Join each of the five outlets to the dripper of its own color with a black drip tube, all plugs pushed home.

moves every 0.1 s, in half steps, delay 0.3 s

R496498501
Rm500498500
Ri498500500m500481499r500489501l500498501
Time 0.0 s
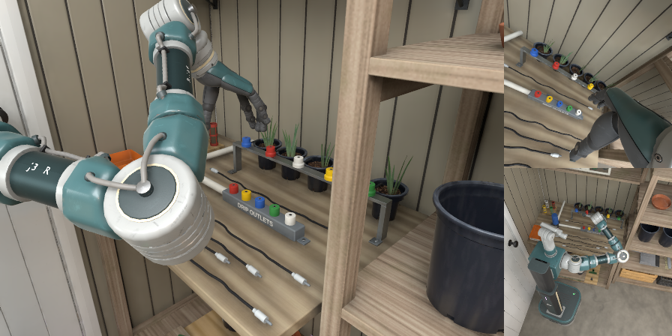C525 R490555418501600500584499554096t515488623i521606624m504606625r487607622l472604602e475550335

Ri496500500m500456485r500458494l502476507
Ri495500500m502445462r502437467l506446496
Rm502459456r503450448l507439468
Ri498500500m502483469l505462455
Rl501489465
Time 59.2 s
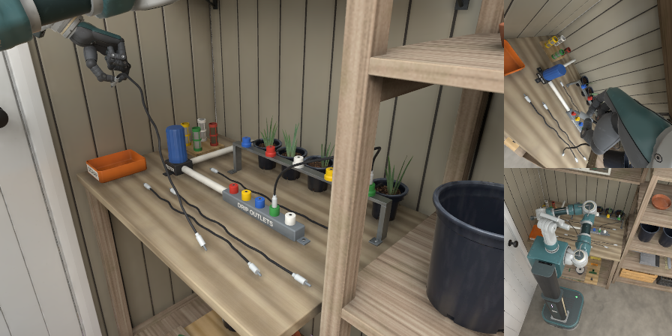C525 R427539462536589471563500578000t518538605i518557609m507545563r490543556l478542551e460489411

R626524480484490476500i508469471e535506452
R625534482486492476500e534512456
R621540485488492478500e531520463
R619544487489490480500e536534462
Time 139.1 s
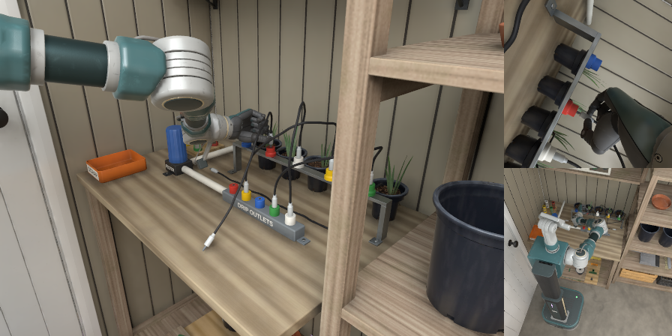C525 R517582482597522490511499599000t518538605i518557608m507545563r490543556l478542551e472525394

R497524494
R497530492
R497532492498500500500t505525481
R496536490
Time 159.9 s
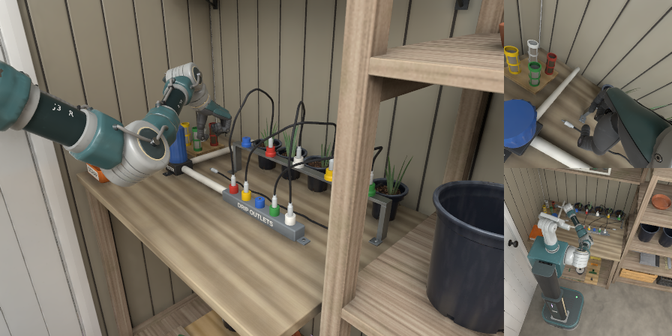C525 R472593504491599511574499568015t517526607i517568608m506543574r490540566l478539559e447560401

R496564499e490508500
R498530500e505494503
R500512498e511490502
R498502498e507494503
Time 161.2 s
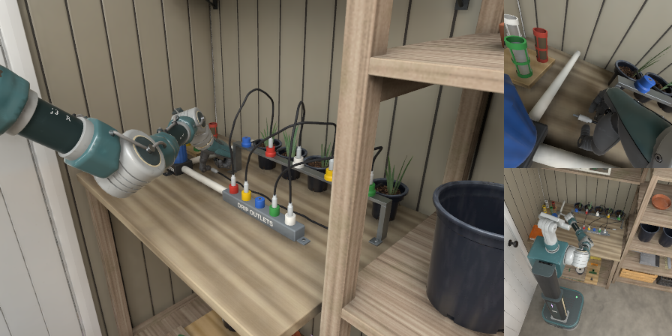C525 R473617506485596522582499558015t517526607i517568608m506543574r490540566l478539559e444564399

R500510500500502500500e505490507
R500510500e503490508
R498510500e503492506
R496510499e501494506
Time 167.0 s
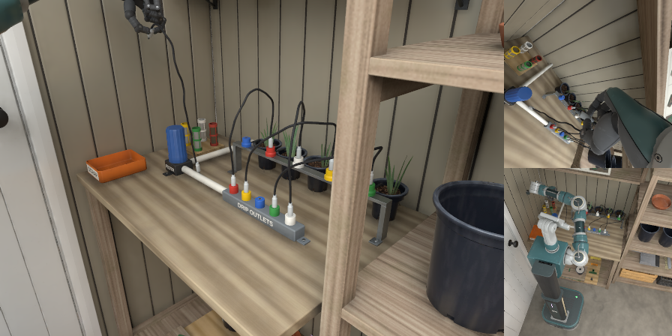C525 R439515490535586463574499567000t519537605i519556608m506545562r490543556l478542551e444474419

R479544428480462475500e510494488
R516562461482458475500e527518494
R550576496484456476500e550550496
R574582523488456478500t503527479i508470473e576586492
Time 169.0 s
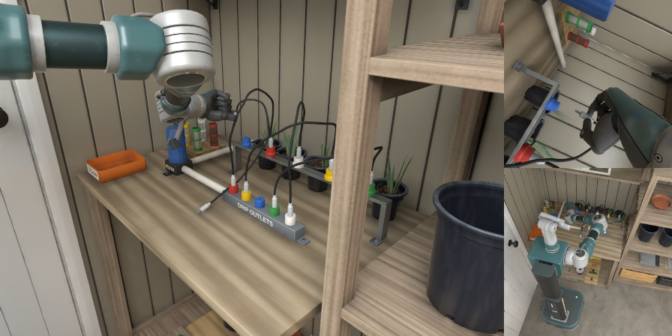C525 R495574500594526522477501597000t519538605i518557608m506545562r490543556l478542551e472518396

hold
hold
R498500500502500500500
hold
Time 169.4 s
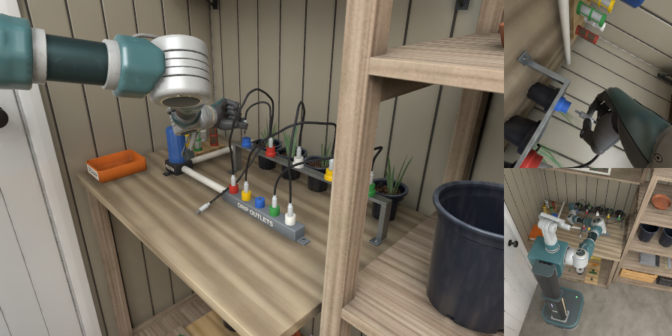C525 R499578502595523523476500597000t519538605i518557608m506545562r490543556l478542551e471525397

R498502500502500498500
R500508500501500494500
R500516500501500492500
R498516500
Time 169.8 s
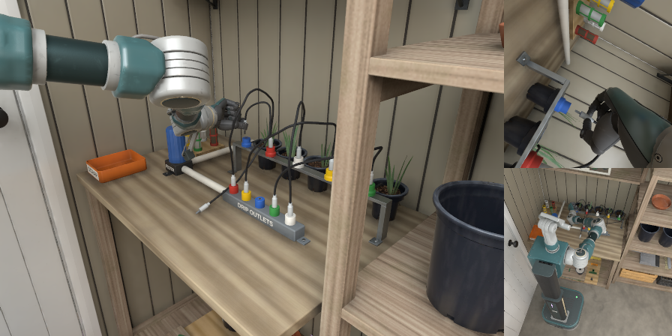C525 R499579502595523523476500597000t519538605i518557608m506545562r490543556l478542551e471525397

R498510502
R500506502
R503502504t502527480i508470472
R501502504
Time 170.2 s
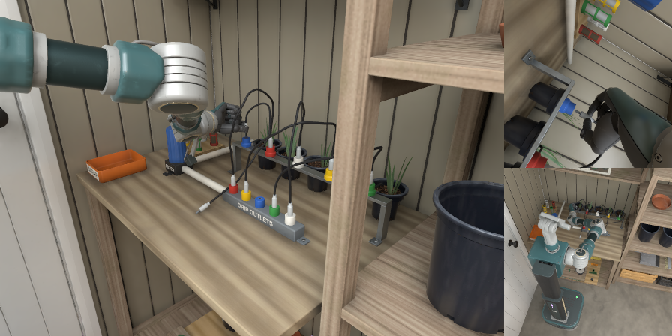C525 R500581502595519523476500597000t519538605i518557608m506545562r490543556l478542551e469528398

R500502502
R498504498
R495506497
hold
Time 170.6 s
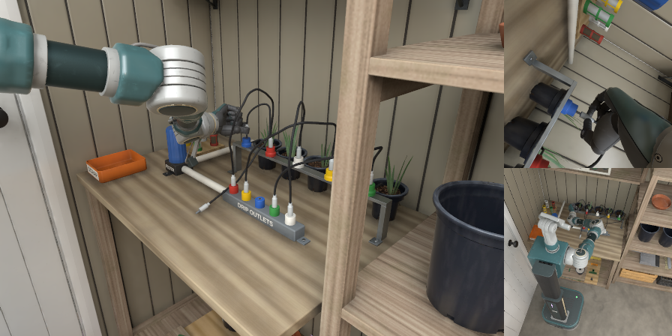C525 R501582503595519523476500597000t518538605i518557608m506545562r490543556l478542551e469529398

hold
R497510496
R497518494i508469470
R499524494
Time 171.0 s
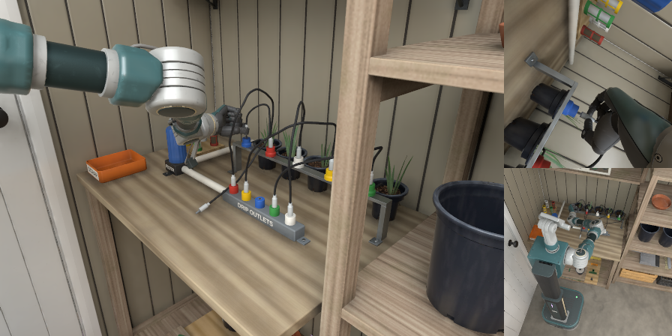C525 R500583503595519523476500597000t517538605i518558608m506545562r490543556l478542551e469529398

R501528492
R499530492
R500534490t506524483
R500536490t509525479i508467475
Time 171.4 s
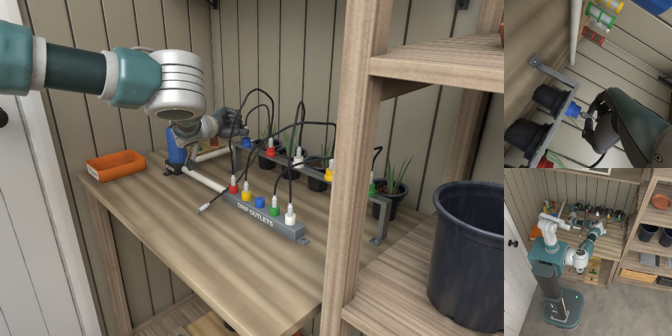C525 R500584502595519524476499597000t516540605i518559607m506545562r490543556l478542551e468530398

R500536488
R500534488
hold
hold
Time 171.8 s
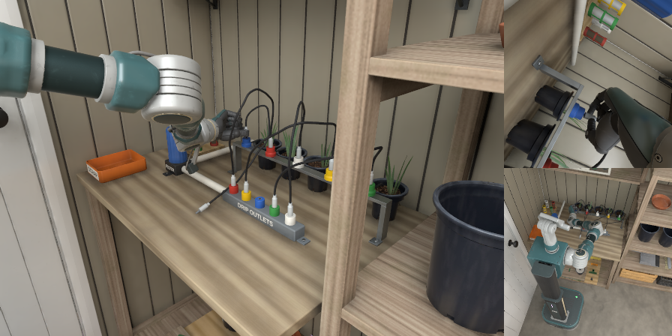C525 R500586502595518524476499597000t511542604i518560607m506545562r490543556l478542551e468532398

R497512496t509519486i506473483e499496504
R494498503t503507496i502489496
R495494505t499500500i500499500
R496490503t499500500i500502500
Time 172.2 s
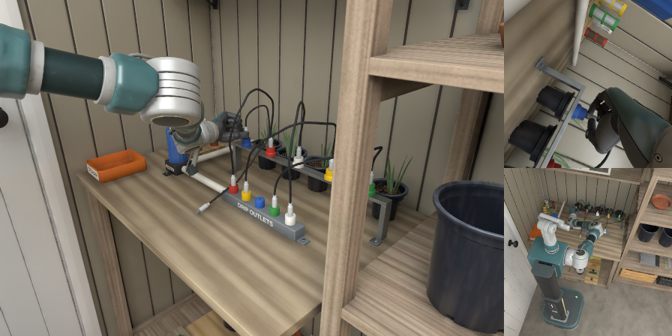C525 R500587502595518524476498597000t511542604i518560608m506545562r490543556l478542551e467533398

R496480503t500500499i500502499
R496470503t500499499i500502499
R496474503t500498499i500503500
R496486501
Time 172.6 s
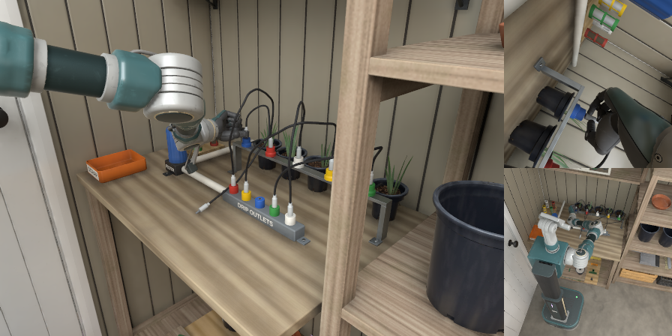C525 R500586502595520523476500597000t511539605i518561608m506545562r490543556l478542551e468531399

Rt503495501i500501500m500499505r500499502l500499503
R498496500t505495502i500498500m500498507r500498506
Rt505496502m500498508r500499504l501498506
Rm500500506r501497504
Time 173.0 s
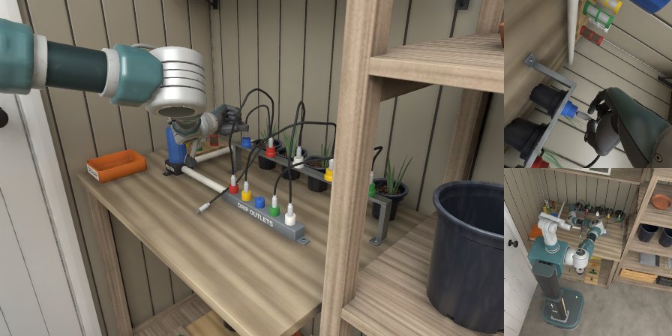C525 R500582503595519523476500597003t511537604i518564608m506545563r490543556l478542551e469529398

Rt502499501m500501504r500498504l500500503
Rm500500502l500500502
R496498501t501502501i500497500m500501502r500501504l501500502
R496496501t500505500i500495500
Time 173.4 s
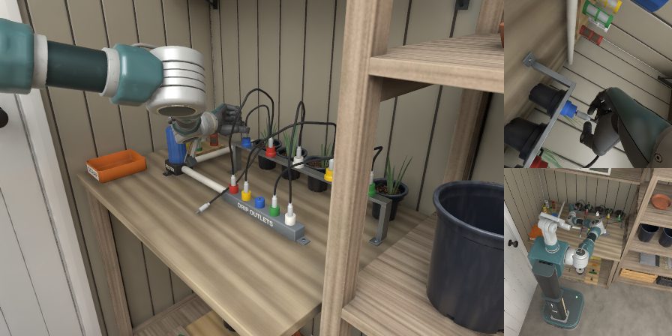C525 R500582503595519523476500597005t516532606i518562608m506543572r490540562l478539557e469529398

R496492503i500495500
Rt500503500i501495500
Ri501495500
Rt501496500i501495500
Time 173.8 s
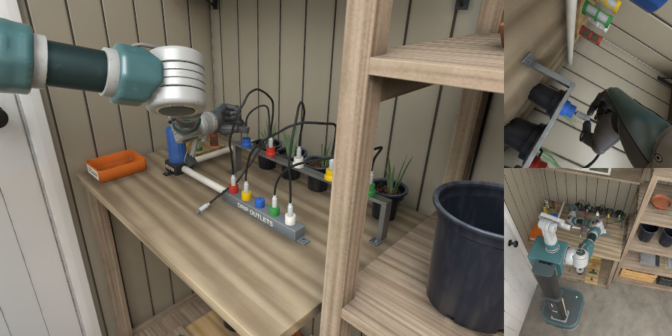C525 R500581503595519523476500597001t517535606i518559608m506544574r490540566l479539559e469529398

Rt501502498i501495497r500500499
Rt502515491i503486490m500500497r500500497l500500498
Rt503524484i505479483
Rt503525483i505478482m500500497r500500497l500500497
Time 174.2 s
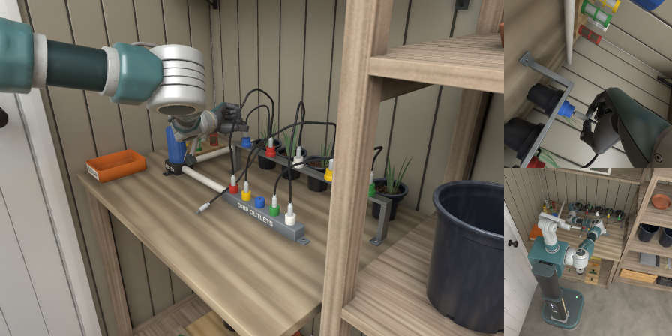C525 R500581504595519523476500597000t518534607i519554609m506544574r490540566l479539559e469528398

Rm500500497r500500497
R496500501t504525483i506478482m500500497r500500497l501501498
Rt504525482i506477481m500500497r500500497l501501498
Rm500500497r500500497l500501498
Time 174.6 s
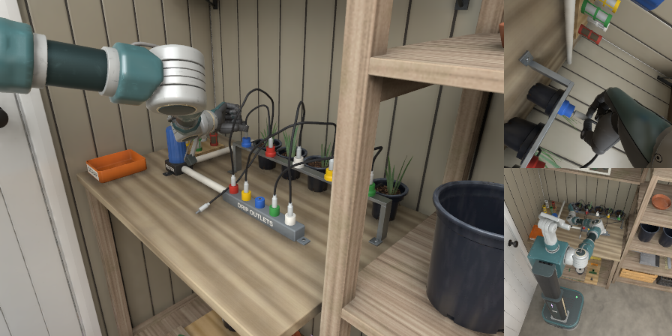C525 R500581503595519523476500597000t518537605i519553607m506544571r490540563l479539557e469528398

hold
Rt505528478i507474477m500500497r500501497l500500498
R498502498t505530475i507472474m500500497l500501498
R498506498t506530474i508472473
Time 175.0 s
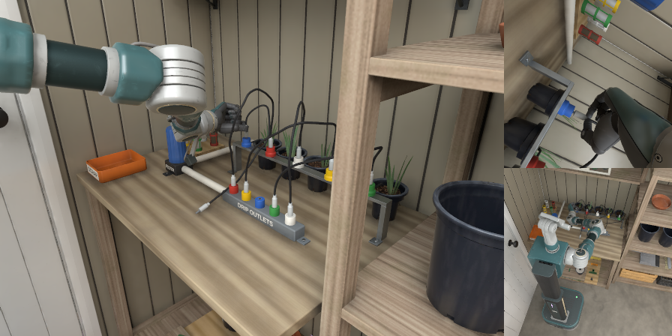C525 R500581503595519523476500597000t517538606i519553608m506544567r491540559l479541554e469528398

R497514496t506530474m500501498r499501499l500501498
R497522496i508471472
R497530494r499501499
R497536494e494512501
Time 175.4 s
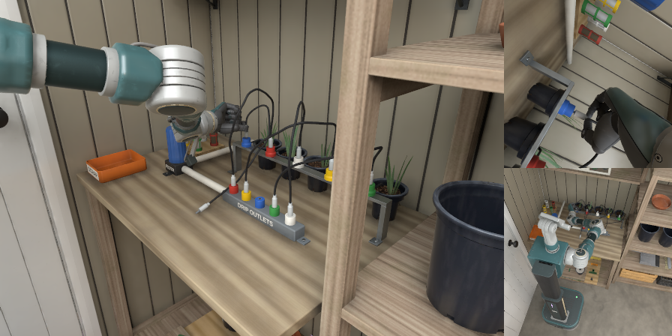C525 R500581503595519523476500597000t517539606i519554608m506544564r491541557l478542552e469528398

R495542493
R495546493
hold
hold
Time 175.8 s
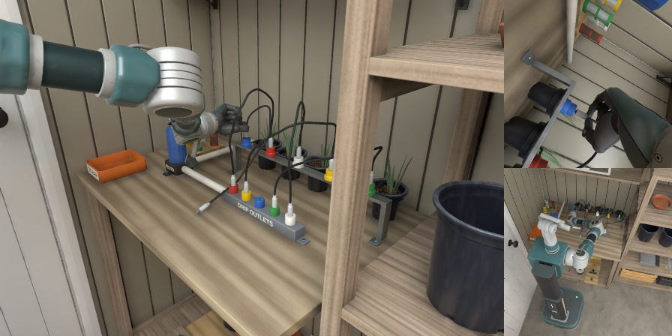C525 R500581503596517523476499597000t516541606i519556608m506545563r490542556l478542551e468529398

hold
hold
R495534497e495526495
Re495546481
Re492562475
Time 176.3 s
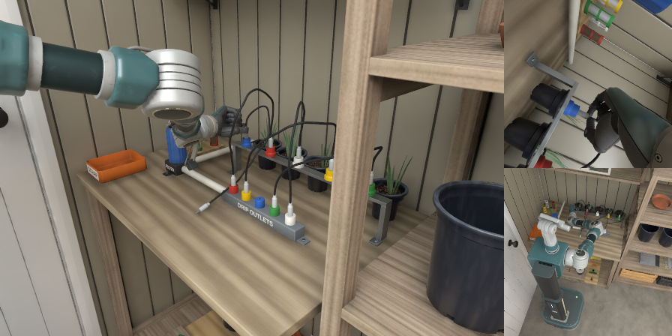C525 R500583502596518523476498597000t514542604i518558609m506545563r490542556l478542551e468530399

Re489566471
Re483566472
Re480568473
Re476566475
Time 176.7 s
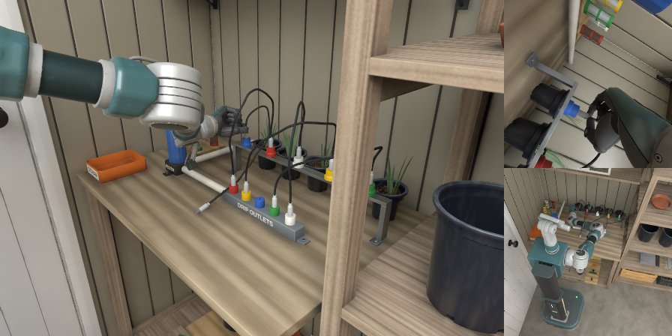C525 R500583502596518523477498597000t514542604i518558609m506545563r490542556l478542551e468536395

Re472566478
R497532496e467564481
Re463562484
Re459560486
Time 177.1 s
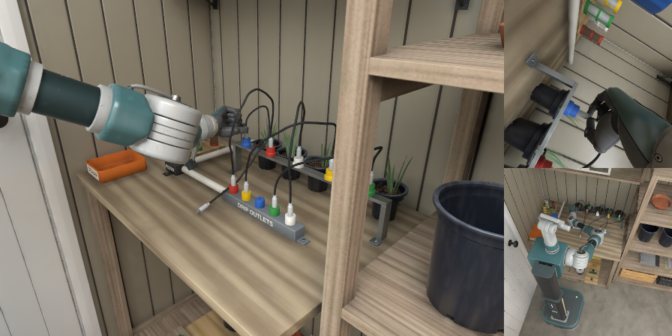C525 R500583502595518524476498597000t514542604i518558609m506545563r490542556l478542551e465547391

R499532496e456558489
R499522496t509524481i508469475m500500501r500501500l500500501e466542491
R498504500t506511492i504483488m500499505r500499504
R496496501t504492500i500502497m500498508r500498508l501498504
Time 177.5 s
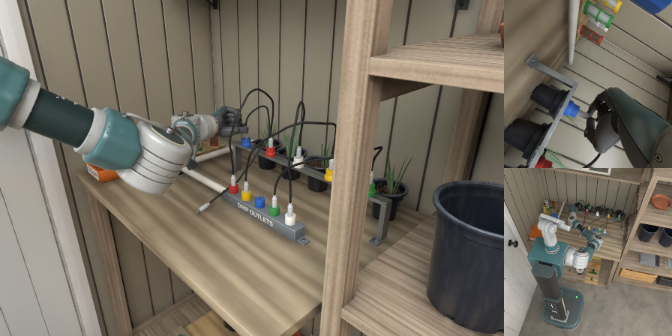C525 R500583502595518524476498597000t514542604i518558609m506545563r490542556l478542551e459558388

R496494501t503485503i499511499m500499505r500499506l501497507
R489492496t503484504i499513500m500500503r500500503
R476488492t501488503i499510501m500500502r500500502
R458482492499500504500t500497499i499502500m500500505r500500502l500500502
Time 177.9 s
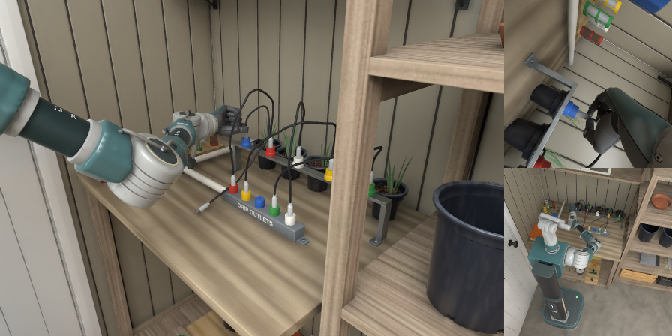C525 R500583503595519524476500597000t515540604i519557608m507544567r490541560l478541553e456562387

R437472500498500512500i500499500r500500502
R421470490496496523500r500500502
R410478466491486532500
R411496437488478536500
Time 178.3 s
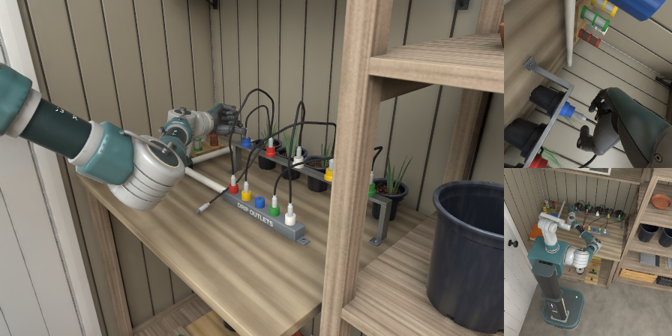C525 R496581502595520524476500597017t518524608i517569607m507543572r490541564l478539559e456563385

R422512419486472539500e546484420
R436524413482470539500
R447528411480470538500
R458528414478474540500
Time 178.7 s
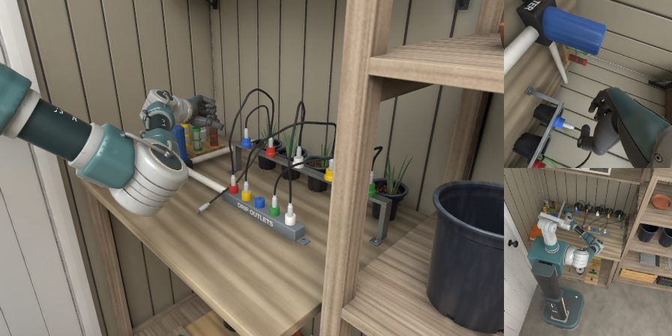C525 R478577496587540530468500595015t517526606i517568608m506543575r490541566l478539559e459562379

R470526416476480542500
R488520423474488543500
R503518431472496543500
R516516437471502545500
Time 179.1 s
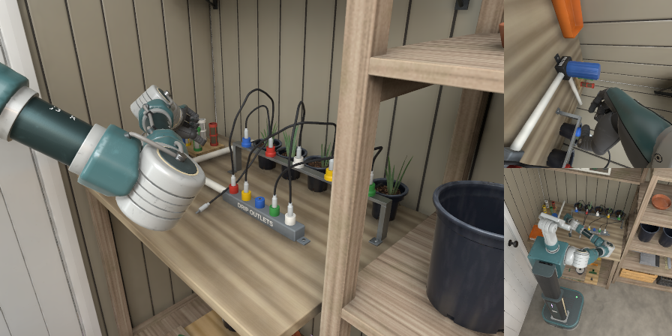C525 R466584478565565538449500586015t517526606i517568608m506544575r490541566l478539559e468556362

R525516441471506545500
R530524445473508545500
R528538447472508543500
R525564452476508540500
